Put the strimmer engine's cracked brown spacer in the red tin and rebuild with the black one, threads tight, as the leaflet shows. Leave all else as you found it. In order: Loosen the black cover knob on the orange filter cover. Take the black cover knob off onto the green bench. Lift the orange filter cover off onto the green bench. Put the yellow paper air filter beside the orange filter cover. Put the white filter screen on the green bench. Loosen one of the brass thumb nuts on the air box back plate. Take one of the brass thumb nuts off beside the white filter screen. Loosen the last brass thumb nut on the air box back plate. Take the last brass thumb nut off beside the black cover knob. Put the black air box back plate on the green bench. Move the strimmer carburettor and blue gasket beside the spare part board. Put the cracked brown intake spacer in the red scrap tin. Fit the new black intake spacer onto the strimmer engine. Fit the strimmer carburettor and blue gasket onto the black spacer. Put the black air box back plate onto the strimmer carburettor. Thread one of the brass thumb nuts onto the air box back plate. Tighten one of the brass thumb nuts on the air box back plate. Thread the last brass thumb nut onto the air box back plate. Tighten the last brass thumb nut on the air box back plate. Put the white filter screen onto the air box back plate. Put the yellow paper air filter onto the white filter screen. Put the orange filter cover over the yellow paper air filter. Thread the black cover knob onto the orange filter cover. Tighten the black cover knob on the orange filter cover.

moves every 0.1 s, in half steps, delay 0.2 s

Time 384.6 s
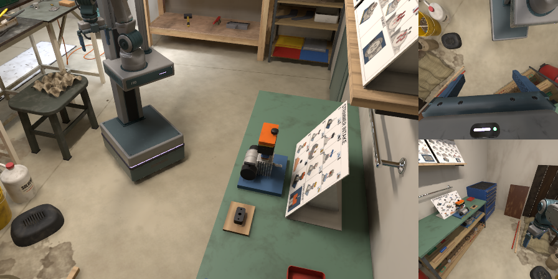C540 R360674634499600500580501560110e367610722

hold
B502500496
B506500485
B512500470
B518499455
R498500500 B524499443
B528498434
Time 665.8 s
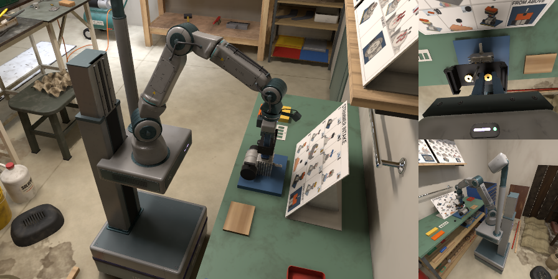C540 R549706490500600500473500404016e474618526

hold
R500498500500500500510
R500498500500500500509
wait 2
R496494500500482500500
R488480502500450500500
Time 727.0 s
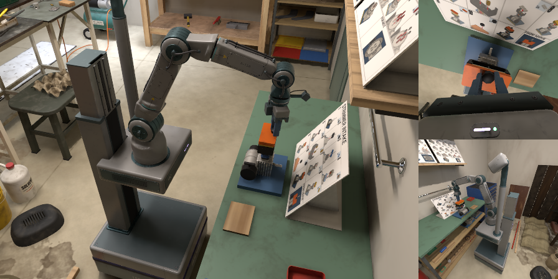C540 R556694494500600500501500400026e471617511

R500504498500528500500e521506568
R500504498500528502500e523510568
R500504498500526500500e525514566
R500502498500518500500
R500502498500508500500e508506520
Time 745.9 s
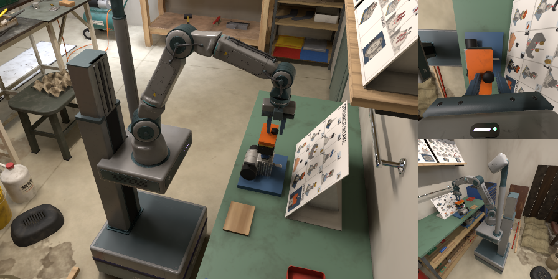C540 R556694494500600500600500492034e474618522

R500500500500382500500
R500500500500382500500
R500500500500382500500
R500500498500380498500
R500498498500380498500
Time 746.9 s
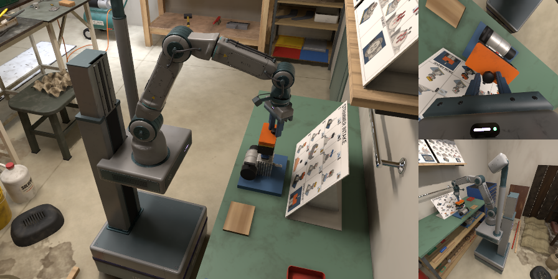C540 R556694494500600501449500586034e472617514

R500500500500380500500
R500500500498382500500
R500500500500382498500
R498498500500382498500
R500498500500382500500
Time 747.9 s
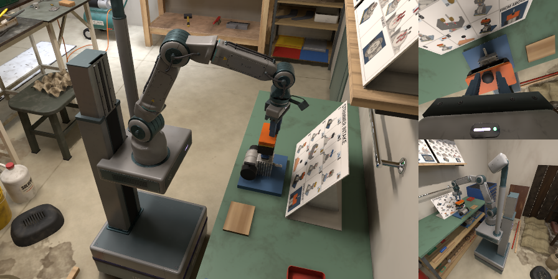C540 R556694494500600500459500409034e470618507

hold
hold
R500500500500500500483
hold
hold
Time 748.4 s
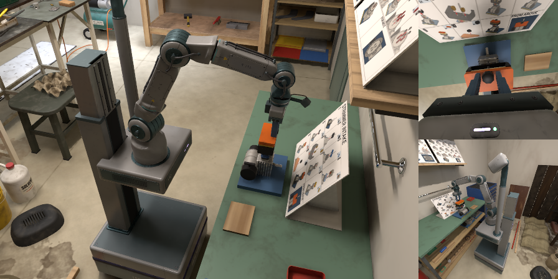C540 R556694494500600500468500405027e470618507

hold
R498500498500516500500
R498500498500548500500
R498500498500580500500
R498500500500604500500
R500500500500616500500
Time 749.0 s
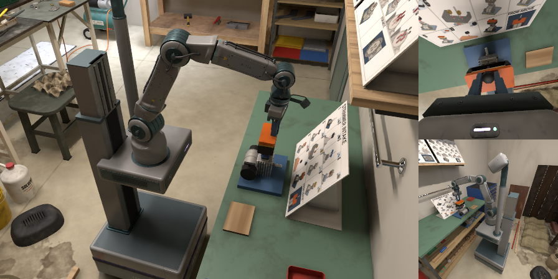C540 R556694494500600500447500415026e470617508

R500500500500620500500
R500500500500622500500
R498500498500620502500
R498500498500620502500
R498500498500620502500
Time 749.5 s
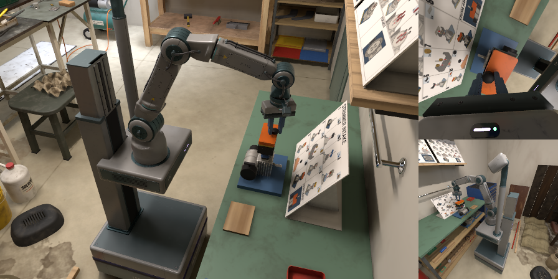C540 R556694494500600500400500494026e471617511

R500500498502620502500
R500500498502620502500
R500500500502620502500
R500500500502620502500
R500500500502622502500
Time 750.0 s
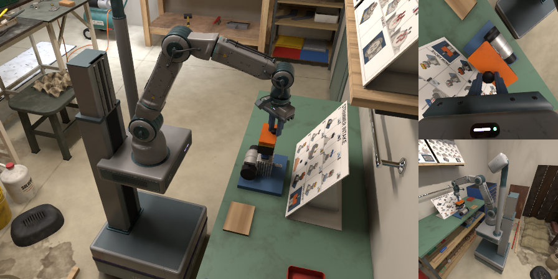C540 R556694494501600500459501591026e472617515

R500500500502622502500
R500500498502620500500
R500500498502620500500
R500500498502620500500
R500500498502620500500e506502520
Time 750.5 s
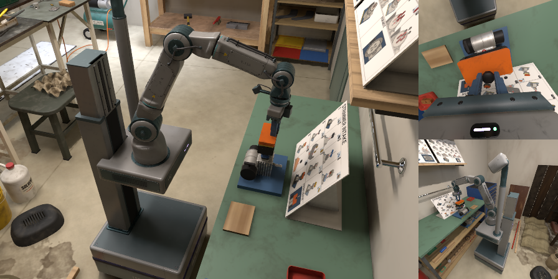C540 R556694494500600499563500577026e473617518

R500500498502620500500
R500500498500620500500
R500500498500620500500
R500500498500620500500
R500500498500620500500
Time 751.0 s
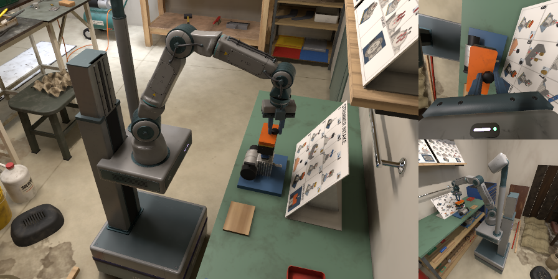C540 R556694494500600500598500479026e474618523

R500500498500620502500
R500500498500620502500
R500500500500620502500
R500500500502606502500
R500500500502574502500
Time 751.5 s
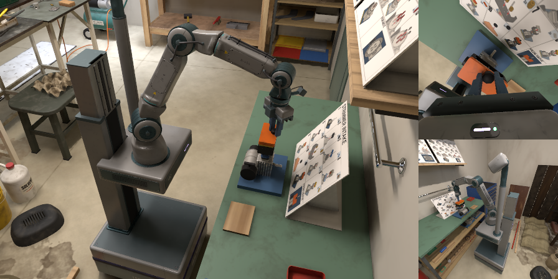C540 R556694494500600500536500407026e475619526

R500500500502550500500
R500500498502540500500e508506516
R500502498502540502500e523518544
R500502498502540502500e537534573
R500502498502540500500e548550589
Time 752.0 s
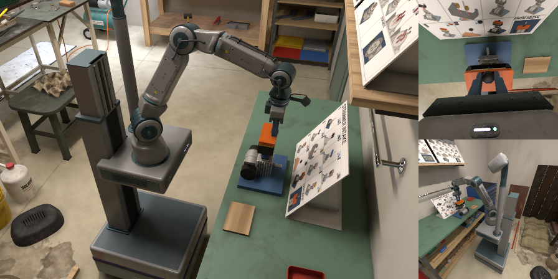C540 R556694494500600500468500405026e478621533

R500502496500542500500e560568597
R500502496500546500500e574590597
R500502496500548500500e588618592
R500500496498536500500e577610565
R500500498498518500500
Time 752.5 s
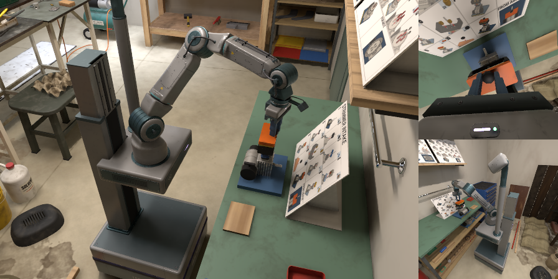C540 R556694494500600501438500422026e490634553

hold
hold
R500500496498502500510
R500500496498502500509
hold
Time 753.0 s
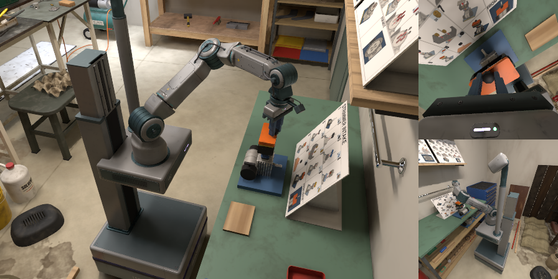C540 R556694494500600501426501433026e500648561

R500500500500500500500
R500500500500494500500e502504502
R500500500500466500500e496496498
R500502500500436500500
R498500500500408498500
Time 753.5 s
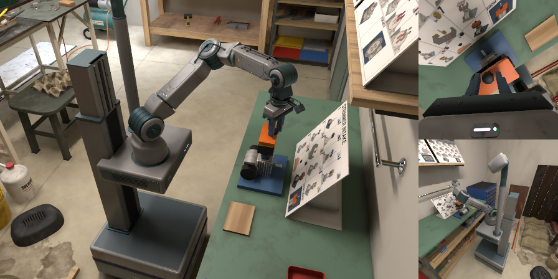C540 R556694494500600500427500432035e500648561

R500500500500392498500
R500500500500386498500e474462480
R500500500498386498500
R498500500498384498500
R498500500500384500500
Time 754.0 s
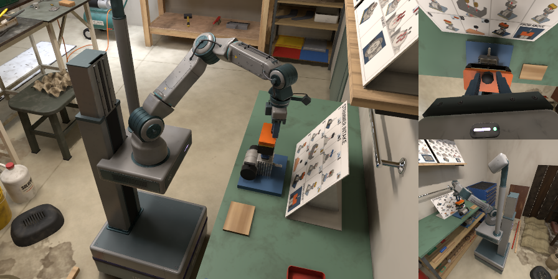C540 R556694494500600501500501400035e494640557

R500500498500386500500e477468468
R502500500500386498500
R500498502500384498500
R498498500500384500500e477472466
R500498500500384500500
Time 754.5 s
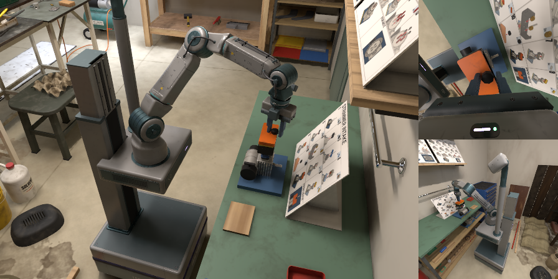C540 R556695494500600500587500451035e487631549

R500500500500388498500
R500500498500400498500e484482474
R500500500500416498500
R500500502500450500500
hold
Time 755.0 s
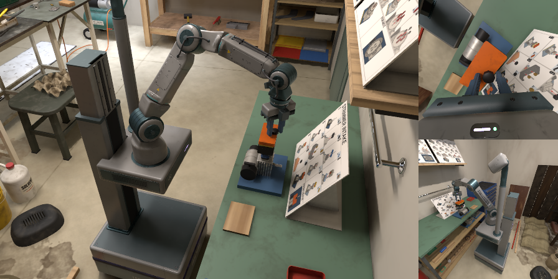C540 R556694494500600500587500549035e481624540

hold
hold
R500500500500500500482
hold
hold
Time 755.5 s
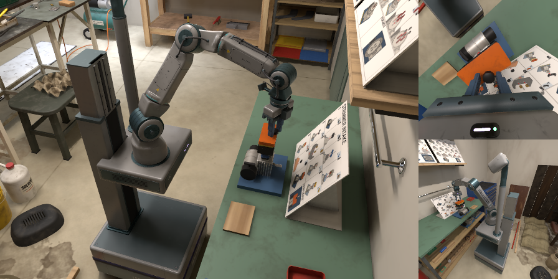C540 R556694494500600500574500567035e480623538

hold
R498500498500510500500
R498500498500526500500
R498500498500540502500
R500500498500546502500
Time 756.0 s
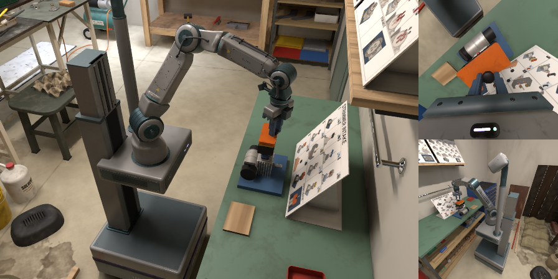C540 R556694494500600500575499566026e480623539

R500500498500538500500
hold
hold
hold
R500500498500504500534
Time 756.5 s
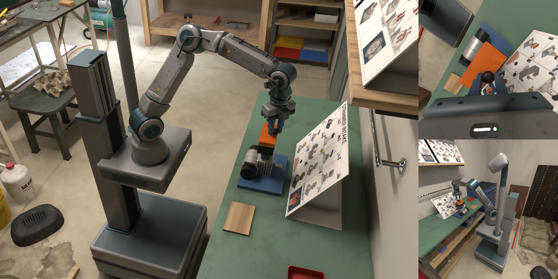C540 R556694494500600500591499542026e481624540

hold
hold
hold
R500496500
R498480500
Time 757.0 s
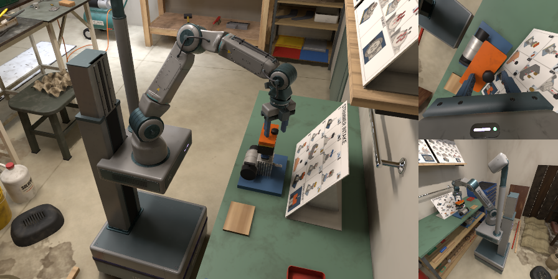C540 R556694494500600500591499541060e482624540

R496460500500504500500e494498502
R484448506500524500500
R468444509500550502500
R450444513500578502500
R440450517500596502500e449482531
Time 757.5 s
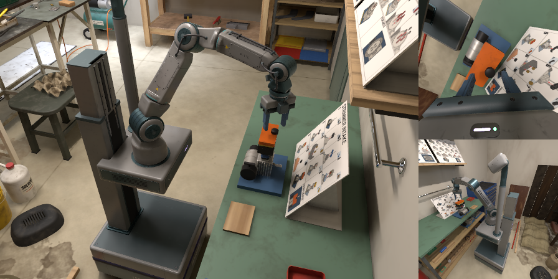C540 R554686495500600500596500529060e480623541

R434454521500604502500e449488539
R434456519500604502500e453494543
R438458515500598502500e463502547
R446462515500588502500e477510550
R456468515500572502500e489514546
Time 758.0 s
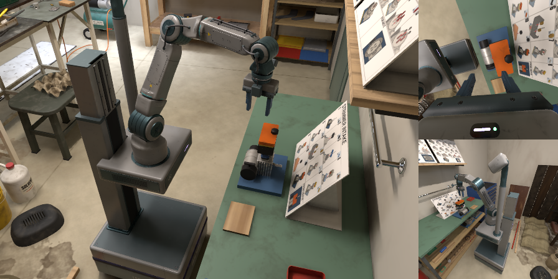C540 R537673499501600500583500445060e467619549

R464476511500556502500
R476484506500538502500
R486490504502524500500
hold
hold
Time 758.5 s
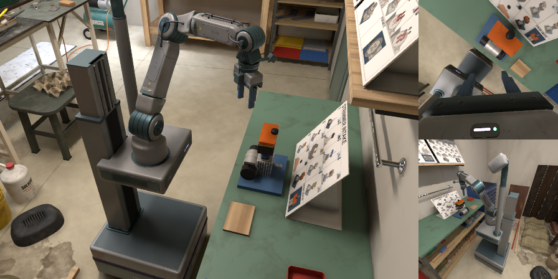C540 R528666502500600500543500410060e463622560

R498500500500500502500
hold
R500500498
hold
hold
